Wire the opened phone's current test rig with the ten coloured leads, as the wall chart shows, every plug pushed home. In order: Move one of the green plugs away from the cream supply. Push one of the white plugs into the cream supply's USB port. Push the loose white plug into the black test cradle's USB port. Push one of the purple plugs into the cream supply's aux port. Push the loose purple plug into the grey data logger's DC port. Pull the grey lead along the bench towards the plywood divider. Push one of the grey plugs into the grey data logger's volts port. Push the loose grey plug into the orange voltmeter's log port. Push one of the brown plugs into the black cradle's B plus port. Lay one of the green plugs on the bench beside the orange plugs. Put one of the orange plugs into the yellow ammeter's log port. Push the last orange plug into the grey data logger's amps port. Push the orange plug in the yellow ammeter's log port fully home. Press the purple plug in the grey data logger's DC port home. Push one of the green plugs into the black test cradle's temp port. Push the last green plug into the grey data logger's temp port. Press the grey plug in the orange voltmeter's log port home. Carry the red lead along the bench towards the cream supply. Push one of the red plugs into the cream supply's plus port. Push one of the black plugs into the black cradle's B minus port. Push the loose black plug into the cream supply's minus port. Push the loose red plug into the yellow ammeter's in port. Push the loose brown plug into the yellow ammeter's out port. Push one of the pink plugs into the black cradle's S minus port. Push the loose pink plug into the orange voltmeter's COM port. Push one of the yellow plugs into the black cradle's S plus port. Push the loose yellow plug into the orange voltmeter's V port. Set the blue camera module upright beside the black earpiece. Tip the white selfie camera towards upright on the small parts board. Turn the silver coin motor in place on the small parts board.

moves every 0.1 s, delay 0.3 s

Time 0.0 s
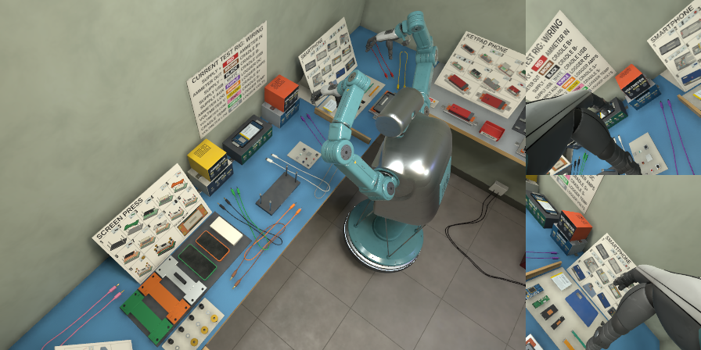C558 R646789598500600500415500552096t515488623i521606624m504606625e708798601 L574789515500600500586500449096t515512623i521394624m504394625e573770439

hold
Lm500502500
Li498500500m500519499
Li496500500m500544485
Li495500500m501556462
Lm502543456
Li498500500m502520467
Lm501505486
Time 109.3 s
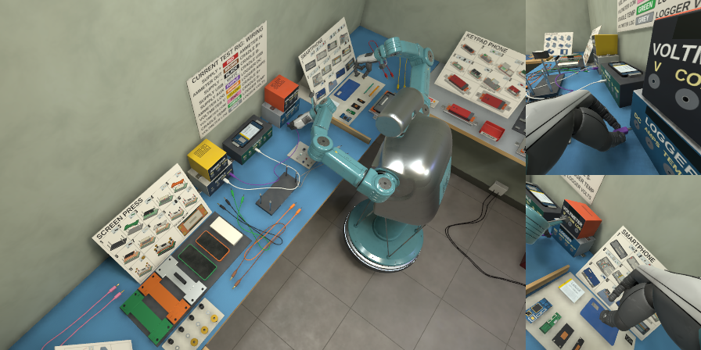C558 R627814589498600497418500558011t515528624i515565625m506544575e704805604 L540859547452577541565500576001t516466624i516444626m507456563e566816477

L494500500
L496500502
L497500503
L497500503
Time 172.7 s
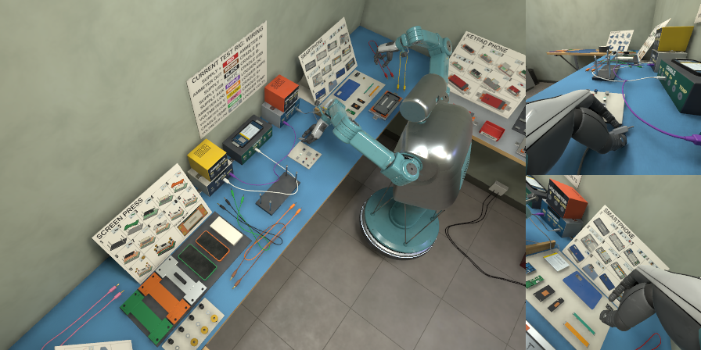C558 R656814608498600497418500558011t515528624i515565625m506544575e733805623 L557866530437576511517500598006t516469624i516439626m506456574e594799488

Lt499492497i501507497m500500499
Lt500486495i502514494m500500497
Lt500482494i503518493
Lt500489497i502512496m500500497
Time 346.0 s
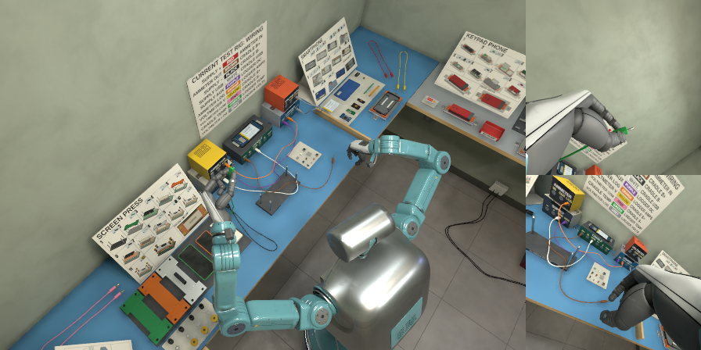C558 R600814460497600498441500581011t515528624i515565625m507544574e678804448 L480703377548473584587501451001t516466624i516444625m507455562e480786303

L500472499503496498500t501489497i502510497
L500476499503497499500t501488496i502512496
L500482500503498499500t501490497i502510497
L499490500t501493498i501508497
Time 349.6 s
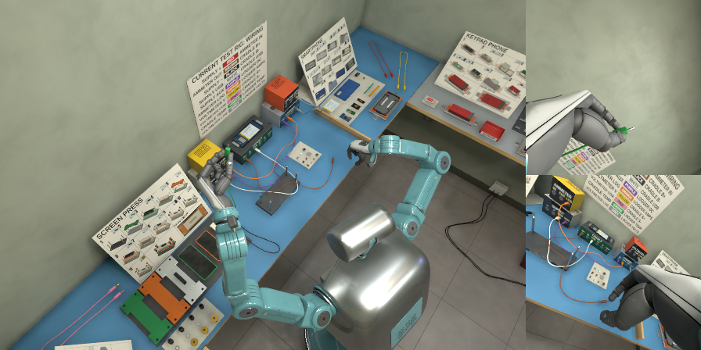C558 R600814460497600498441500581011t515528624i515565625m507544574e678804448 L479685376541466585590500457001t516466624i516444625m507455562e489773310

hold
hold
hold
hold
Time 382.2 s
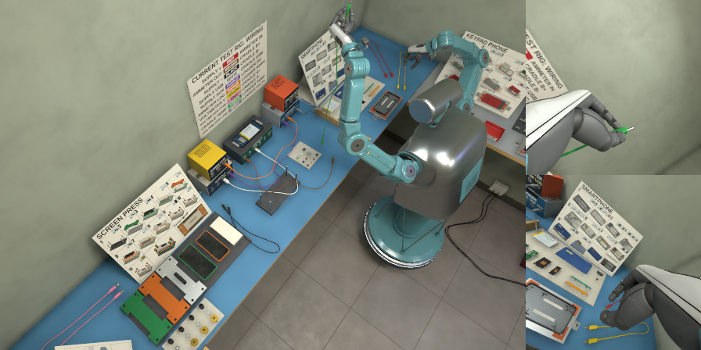C558 R692814604497600498434500576011t515528624i515565625m507544574e770804599 L581696541540466585591500458001t516465624i516444625m507455562e591778459

L501505501501502499500
L501511499501503499500
L502518498501505500500
L506523496500507500500
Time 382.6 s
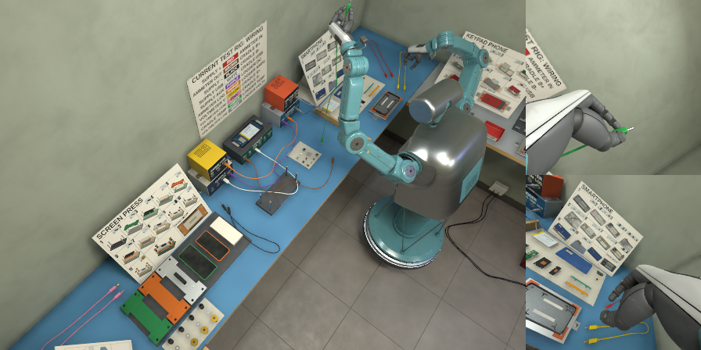C558 R692814604497600498434500576011t515528624i515565625m507544574e770804599 L581696543540466585590500457001t516465624i516444625m507455562e590779459

L512525492497508502500
L519525489493508505500t501492497
L525525487491508507500t501490496i502510496
L527525486490508507500t501488496i502512496
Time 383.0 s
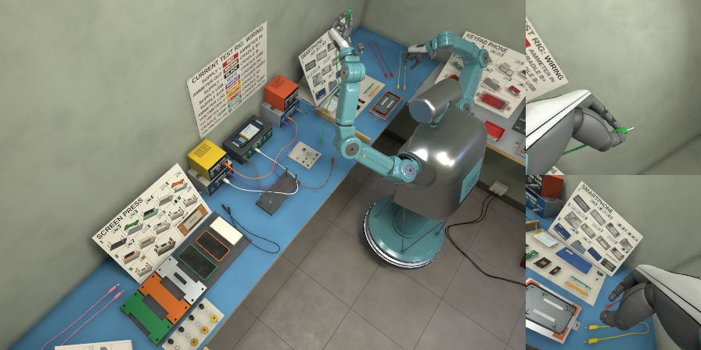C558 R692814604497600498434500576011t515528624i515565625m507544574e770804599 L583704541547465581587500450001t516465624i516444625m507455562e585787455

L526526485489507507500t501486496i502514495
L526527485489507508500t501485495i502515494
L525530483490505508500t501483494i503517493
L523534482491504507500
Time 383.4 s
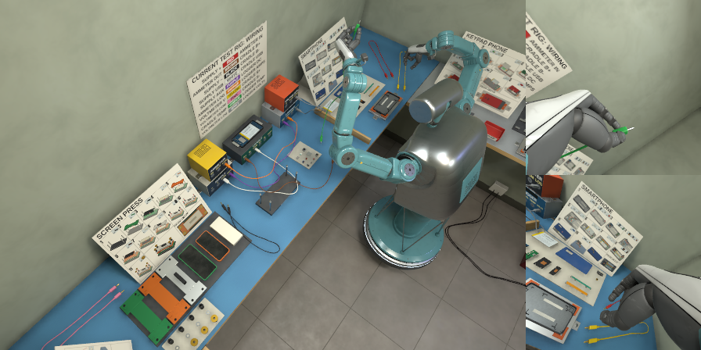C558 R692814604497600498434500576011t515528624i515565625m507544574e770804599 L594716536558480579581500441000t516465624i516444625m507455562e583791448

L521537481491502507500e498513474
L519538480491501507500t502483494e500512472
L517539478491501508500
L513540477490501508500
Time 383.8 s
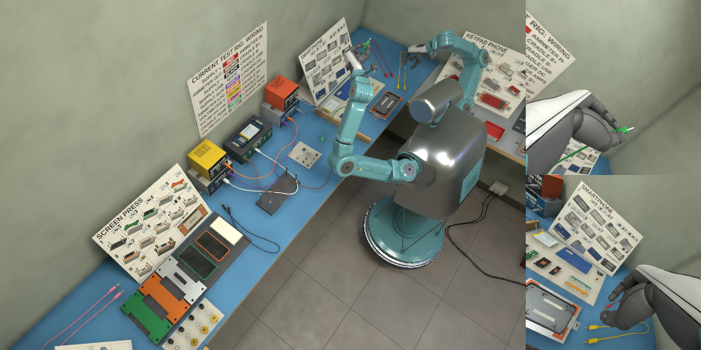C558 R692814604497600498434500576011t515528624i515565625m507544574e771804599 L605730528564497577577500436000t516465624i516445625m507455562e581796439

L506539475489500509500
L498538473488500510500
L489535471487500511500
L482532471486501511500
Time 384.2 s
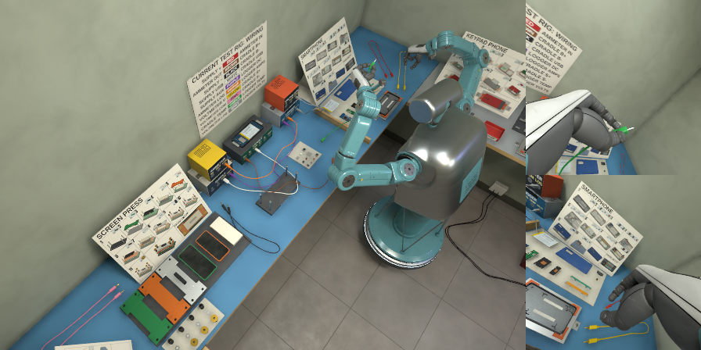C558 R692814604497600498434500576011t515528624i515565625m507544574e770804599 L611747519564514576576500436000t516465624i516445625m507455562e582802427

L478529470486501511500
L475528471486500511500
L474527471486500511500
L473527472487500511500
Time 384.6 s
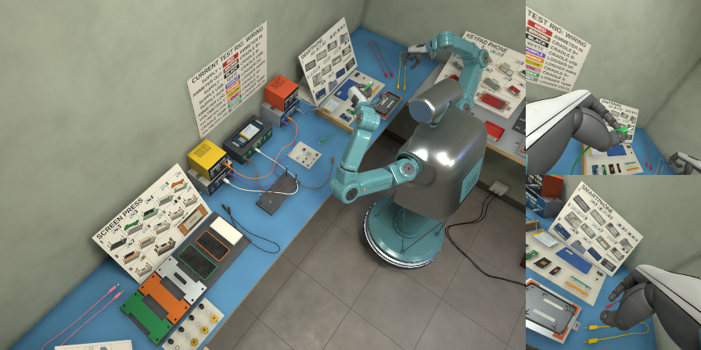C558 R692814604497600498434500576011t515528624i515565625m507544574e770804599 L604764505559540570576500435000t516465624i516445625m507455562e584808417

L470526472488500510500
L468524473489500509500
L466522474491500508500
L464520475492500507500
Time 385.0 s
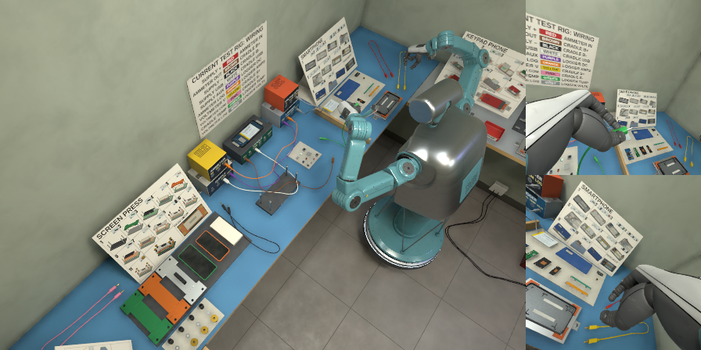C558 R692814604497600498434500576011t515528624i515565625m507544574e770804599 L592777492551561561576500435000t516465624i516445625m507455562e587812411

L462519475492500506500
L462519476493500506500
L464518478494500505500
L467516479494499505500
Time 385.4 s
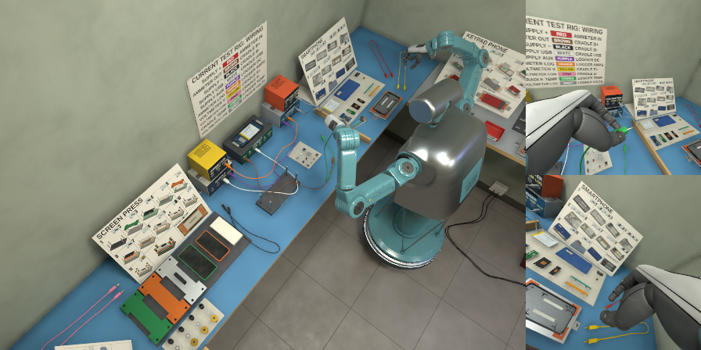C558 R692814604497600498434500576011t515528624i515565625m507544574e770804599 L577786481545572552576500435000t516465624i516445625m507455562e589815407

L472513483495499504500
L477511486496500504500
L483508490497500503500
L489505493497500502500
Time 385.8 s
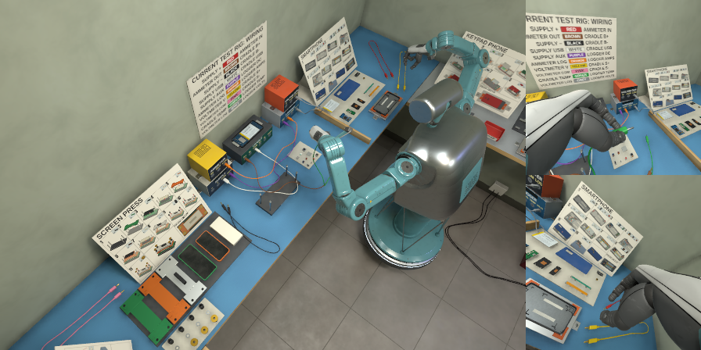C558 R692814604497600498434500576011t515528624i515565625m507544574e770804599 L564792473540579547576500435000t516465624i516445625m507455562e590816406

L494503497t501486495i503514494
L498501499t500492497i501509497
Lt500493498i501507498
hold
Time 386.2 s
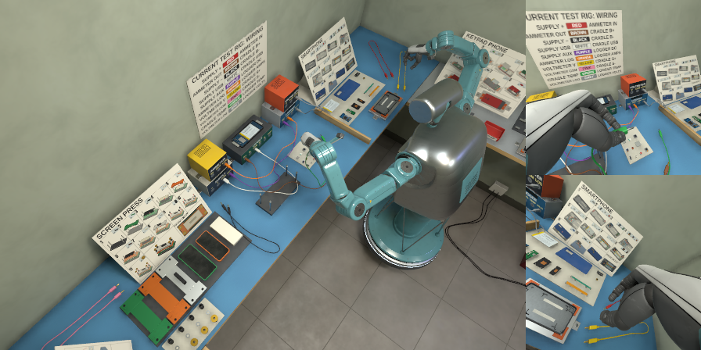C558 R692814604497600498434500576011t515528624i515565625m507544574e770804599 L557796468538582544576500435000t516465624i516445625m507455562e589816406

hold
hold
hold
hold
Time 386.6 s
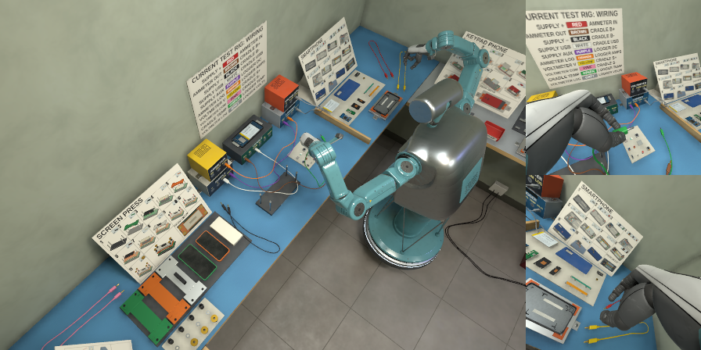C558 R692814604497600498434500576011t515528624i515565625m507544574e770804599 L557796468537582543576500435001t516465624i516444626m507455562e589816406

hold
hold
hold
hold
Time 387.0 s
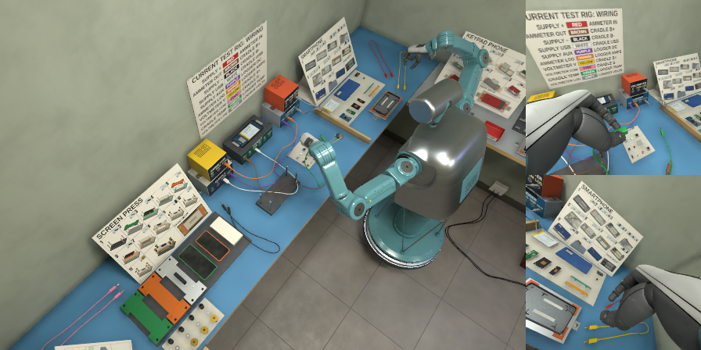C558 R692814604497600498434500576011t515528624i515565625m507544574e770804599 L557796468537582543576500435001t516465624i516444626m507455562e589816406

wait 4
B500501500
L501500501
L502500502 B500502500
L503499504 B500504501
L504500504 B500505501
L504500504e503499498 B501505501
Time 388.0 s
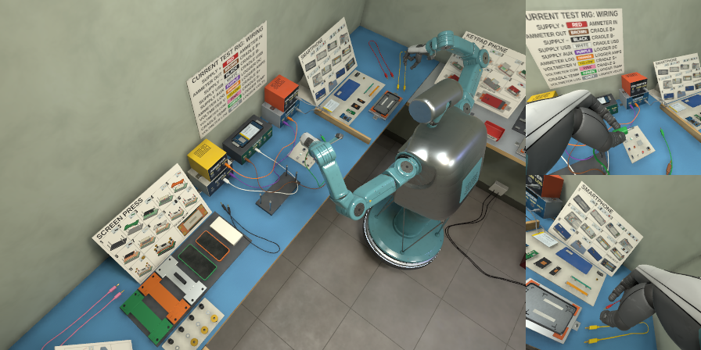C558 R692814604497600498434500576011t515528624i515565625m507544574e770804599 L557796468537582543576500435001t516465624i516444626m507455562e589816406

L505500506e503499498 B501506501
L506500507e502499498 B501508502
L506500507 B501509502
L508500507 B501509502
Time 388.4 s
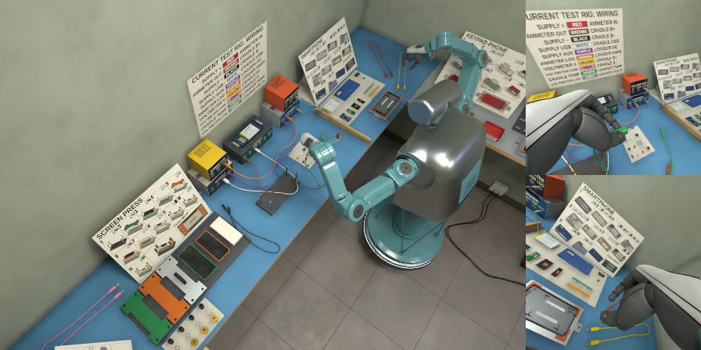C558 R690814602497600498434500575011t515528624i515565625m507544574e768803598 L557795469537582544576500435001t516465624i516444626m507455562e588815403

L509500509500501500500 B501510502
L510500510 B502511503
L509500511 B502512503
L510500511 B502513503
